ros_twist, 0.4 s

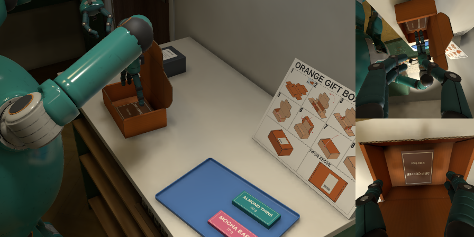R 470 40 109, 0 1 -100, 24 97 0, 126, tips 0 -77 144, 12 72 146, -12 72 146. L 496 264 251, -20 -84 -51, 91 -35 22, 30, tips 0 24 146, 12 -23 147, -12 -23 147. Base. Camera -221 -1065 947, 50 63 -60, 77 -63 -1

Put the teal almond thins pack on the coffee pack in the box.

right_twist: {linear: {x: -0.079, y: -0.262, z: 0.022}, angular: {x: 0.00, y: 0.01, z: 0.07}}
right_gripper: {position: 0.126}
right_thumb: {thumb_x: 0.000, thumb_y: 0.002, thumb_z: 0.001}
right_index: {index_x: 0.000, index_y: 0.000, index_z: 0.000}
right_middle: {middle_x: 0.000, middle_y: 0.000, middle_z: 0.000}
left_twist: {linear: {x: 0.000, y: 0.000, z: 0.000}, angular: {x: 0.00, y: 0.00, z: 0.00}}
left_gripper: {position: 0.030}
left_thumb: {thumb_x: 0.000, thumb_y: 0.000, thumb_z: 0.000}
left_index: {index_x: 0.000, index_y: 0.000, index_z: 0.000}
left_middle: {middle_x: 0.000, middle_y: 0.000, middle_z: 0.000}
cmd_vel: {linear: {x: 0.000, y: 0.000}, angular: {z: 0.000}}
